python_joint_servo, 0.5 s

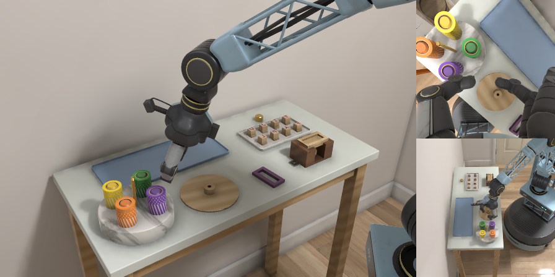R joints -15 5 -24 119 3 38 82, 632 -82 103, 31 -6 -95, -4 -100 4, 38, tips 0 -32 158, 30 125 157, 0 30 160, -30 124 158. Torso joints 272. Camera 368 702 676, 19 -83 -52, -98 -22 -1
arm.servo_j([-0.264, 0.087, -0.422, 2.080, 0.045, 0.661, 1.423])
arm.gripper.move(0.038)
arm.move_thumb(0.000, -0.032, 0.158)
arm.move_index(0.030, 0.125, 0.157)
arm.move_middle(0.000, 0.030, 0.160)
arm.move_ring(-0.030, 0.124, 0.158)
torso.move(0.272)

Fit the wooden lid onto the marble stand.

arm.servo_j([-0.202, 0.044, -0.466, 2.250, 0.047, 0.553, 1.345])
arm.move_thumb(0.000, -0.033, 0.158)
arm.move_ring(-0.030, 0.125, 0.156)
